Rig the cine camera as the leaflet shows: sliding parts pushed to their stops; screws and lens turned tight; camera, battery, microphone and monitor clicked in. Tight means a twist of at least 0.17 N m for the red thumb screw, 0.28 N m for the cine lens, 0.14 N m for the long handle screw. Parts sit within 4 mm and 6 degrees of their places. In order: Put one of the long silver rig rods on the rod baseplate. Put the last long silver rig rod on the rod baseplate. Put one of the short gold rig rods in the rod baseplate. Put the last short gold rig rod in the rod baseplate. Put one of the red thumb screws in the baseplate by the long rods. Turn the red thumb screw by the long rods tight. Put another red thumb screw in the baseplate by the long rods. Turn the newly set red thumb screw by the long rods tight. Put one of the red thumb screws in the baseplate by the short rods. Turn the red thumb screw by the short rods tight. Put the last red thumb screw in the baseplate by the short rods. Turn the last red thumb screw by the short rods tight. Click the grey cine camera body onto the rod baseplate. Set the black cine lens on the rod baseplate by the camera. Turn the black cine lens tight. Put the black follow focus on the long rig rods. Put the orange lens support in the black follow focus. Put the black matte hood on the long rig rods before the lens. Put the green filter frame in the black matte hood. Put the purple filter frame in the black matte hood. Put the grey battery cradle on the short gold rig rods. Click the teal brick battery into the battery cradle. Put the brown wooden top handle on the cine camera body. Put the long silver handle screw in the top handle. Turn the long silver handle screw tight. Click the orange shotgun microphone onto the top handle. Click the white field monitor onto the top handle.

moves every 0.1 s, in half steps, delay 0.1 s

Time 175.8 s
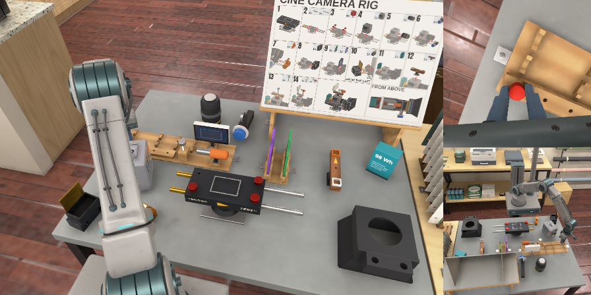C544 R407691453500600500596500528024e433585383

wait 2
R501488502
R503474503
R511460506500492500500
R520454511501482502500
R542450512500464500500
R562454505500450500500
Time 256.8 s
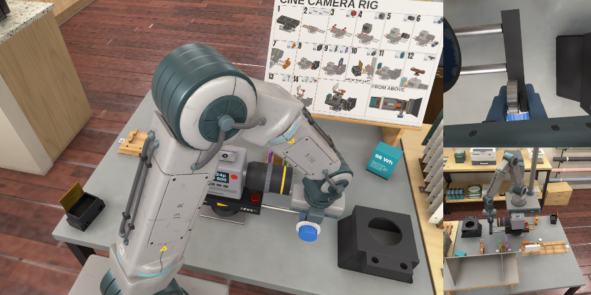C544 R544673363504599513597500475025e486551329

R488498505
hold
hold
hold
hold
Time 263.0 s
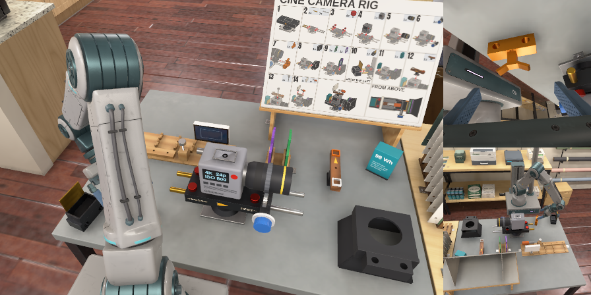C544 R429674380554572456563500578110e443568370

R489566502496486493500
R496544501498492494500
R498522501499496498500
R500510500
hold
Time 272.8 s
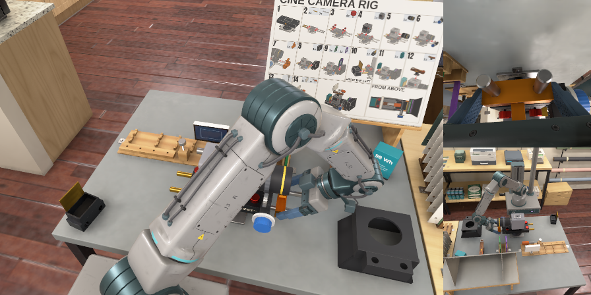C544 R529679384428567518475500403096e513576350

R487500503
hold
hold
R497500500500500500510
R498500501
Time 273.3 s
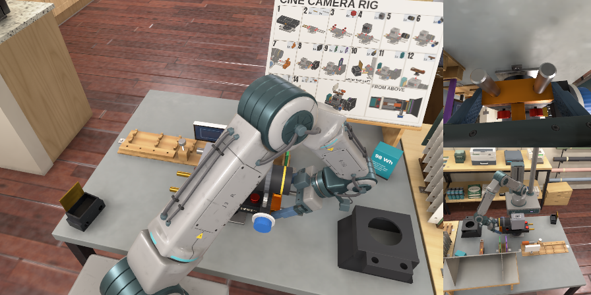C544 R527679384428567518476501403098e512575350

hold
R503500500
hold
R502500499
hold
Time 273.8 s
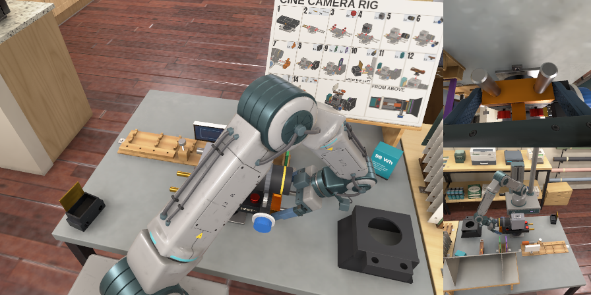C544 R527679384428567518476501403106e513575350

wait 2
R515498495
R530496492
R549492487500502500500
R558486485500506497500
R564474482497518490500
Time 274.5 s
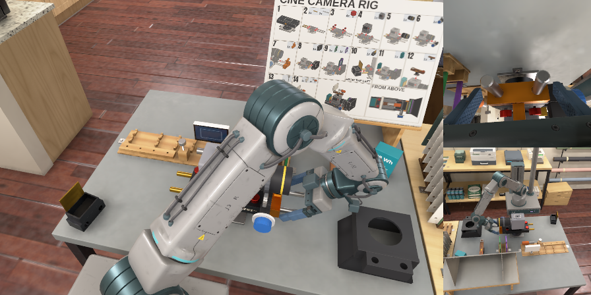C544 R535677382429568519474501403106e516577349

R567462480494532484488
R577456476489548478500
R589458468484560472482
R598464463478568471500
R598470461477570473488
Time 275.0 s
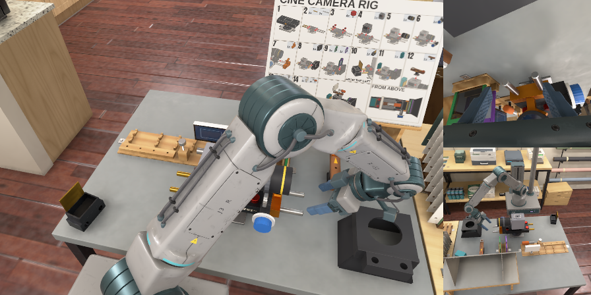C544 R556668375456582535437499423076e510569341

R600478459472570474500
R600482457469568476488
R600486454466568482500
R600492451464570486495
R597498451464570492500
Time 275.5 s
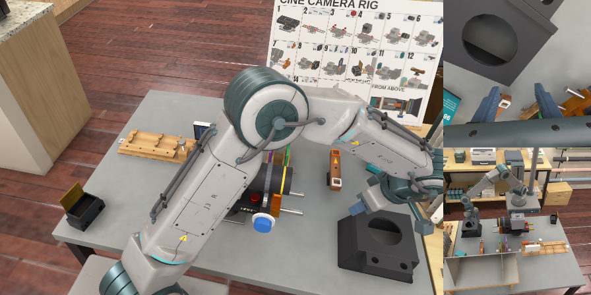C544 R581663364492596527404499473047e507567344

R593504452464566494500
R583510455467558499500
R570514461472550501500
R547516472480536501500
R530514482487522500500
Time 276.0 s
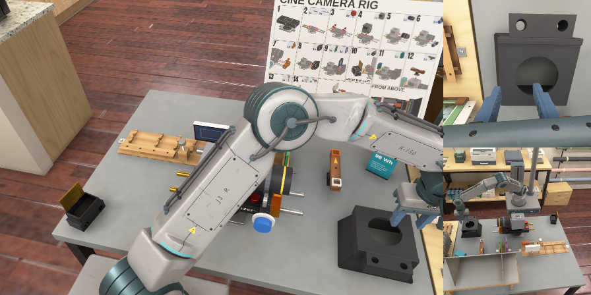C544 R600665354500600503402500520047e515580353

R515508490494510500500
R506504495497504500500
hold
hold
hold
hold
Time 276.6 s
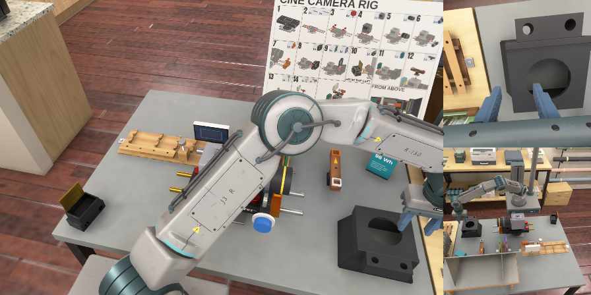C544 R602666352500600500403500525047e517582353

hold
hold
R498498501
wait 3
R500508500
R498518501
R497530500
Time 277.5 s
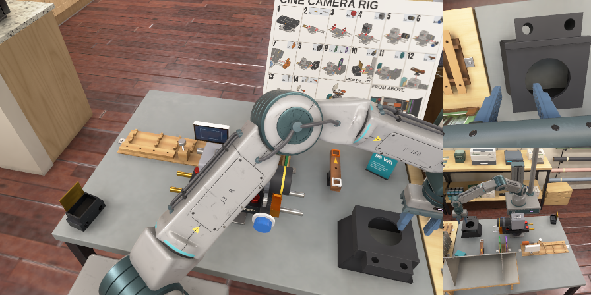C544 R602667352500600500403500525047e517583354

R499540498
R500544500
R500544500
R500534500
R498524501
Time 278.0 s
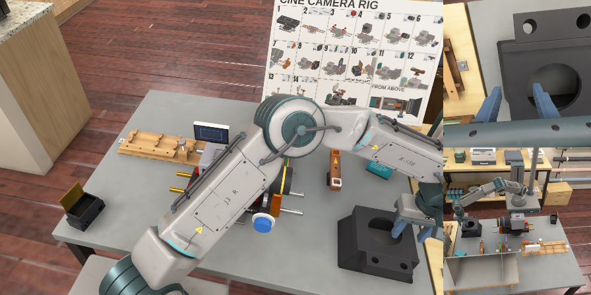C544 R602677352500600500403500525047e519586355

R500510500
hold
hold
R500498500500500500460
R500500500500500500460
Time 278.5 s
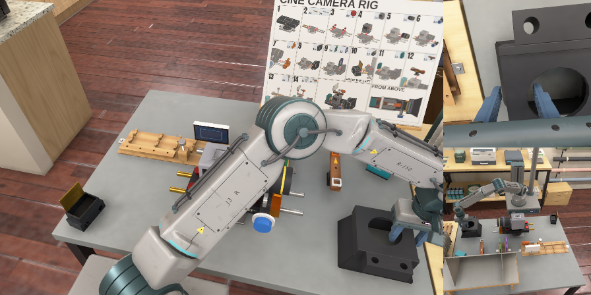C544 R601679352500600500403500525047e520587355

R500500500500500500465
hold
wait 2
R498490501500496500500
R496480501500488500500
R487472503500474500500
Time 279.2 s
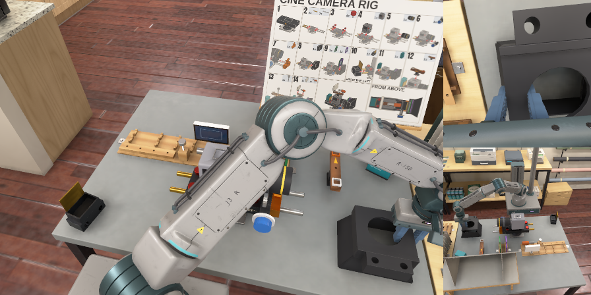C544 R601678353501600500402501521027e519586355

R477472507500460500500
R469476510498444501500
R464482513498432501500
R461490513500426503500
R459494514500424503500
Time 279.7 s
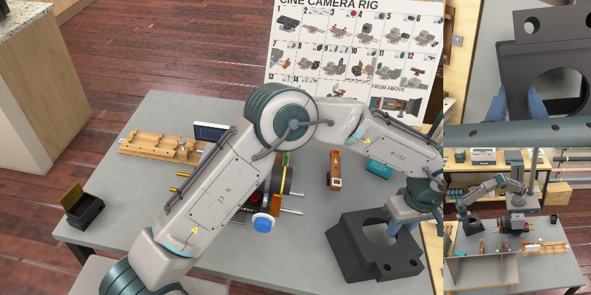C544 R594673355501600500404501472027e513577352

R459496511500422503500
R459496511501422502500
R459498511500422500500
R462500511498424501500
R461502513498424501500
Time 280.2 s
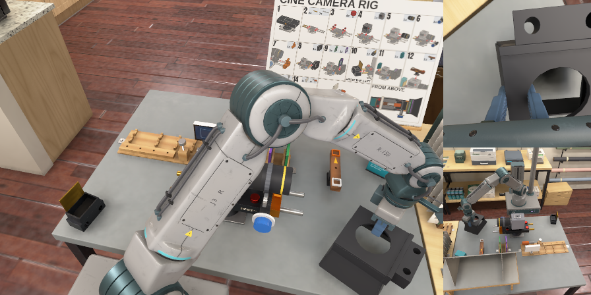C544 R584673358501600500444501417027e508570347

R462502511498424501500
R461502513498422501500
R459502511498422501500
R461502513500424500500
R461502510500424500500
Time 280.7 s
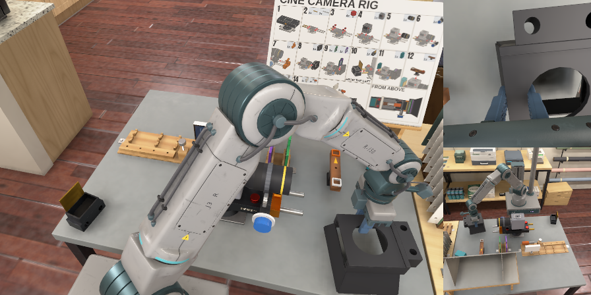C544 R574674361500600500508500400027e504565342

R462504511499426498500
R464504510497428500500
R467504510497436500500
R470502508500446500500
R478500505500462500500
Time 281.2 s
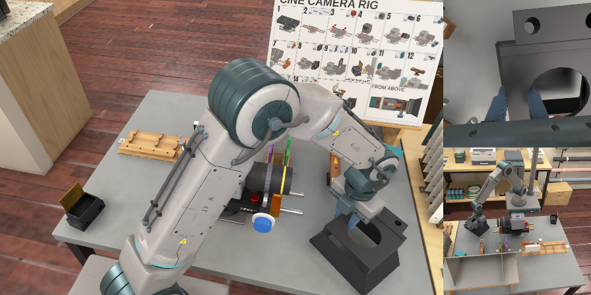C544 R565676363499600500563500422027e502561338

R487498503499476498500
R493498504499488498500
hold
hold
hold
R500498500
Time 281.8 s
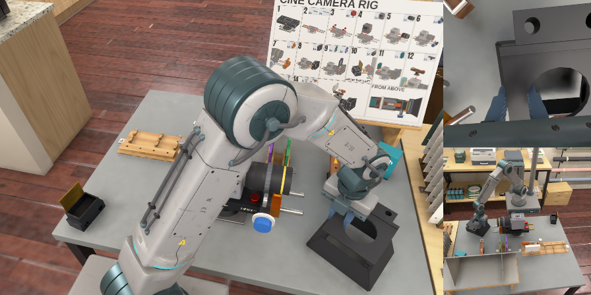C544 R564676364500600500571500430027e501561338

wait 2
R499504498
R499510498500500497500
R499514498
R500514500
R498510501
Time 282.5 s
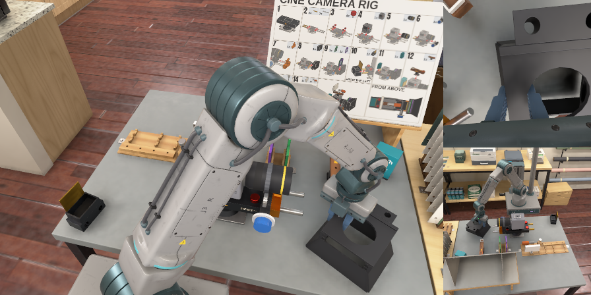C544 R563678364500600500571500430027e502561338

R500506500
R500502500
hold
hold
R500502500500498500515
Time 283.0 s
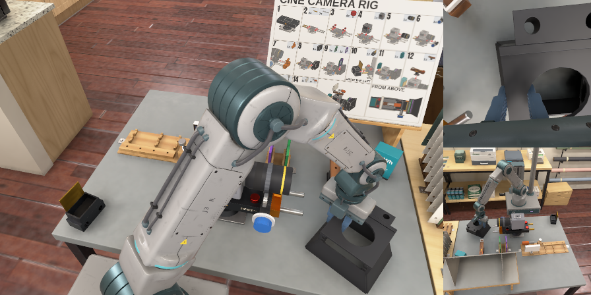C544 R563679364500600500571500430027e502562338

hold
hold
hold
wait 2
R500486500
R500470500
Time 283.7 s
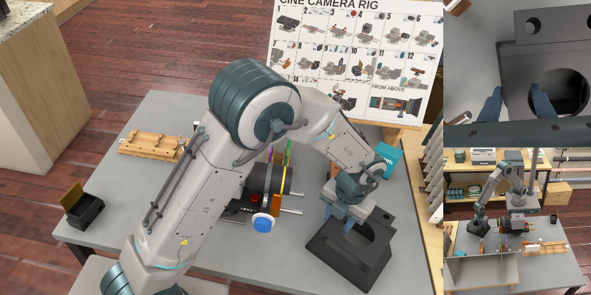C544 R563679364500600500572500430042e502561338

R499454498500502500500
R499446496501502502500
R498448489507506508500
R496458477513510515496
R493472461522516526500
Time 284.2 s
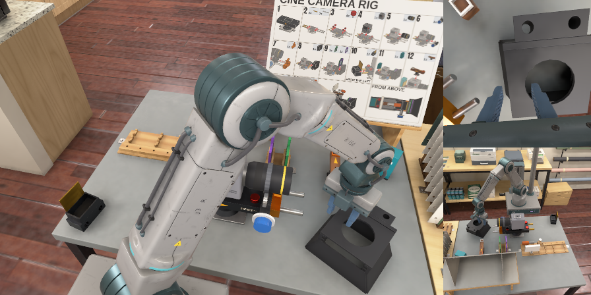C544 R563668363497600503569504428040e498557333

R491480450533520535495
R492486441544526539500
R493488440554528538497
R494490444560528536500
R497492450561530532494
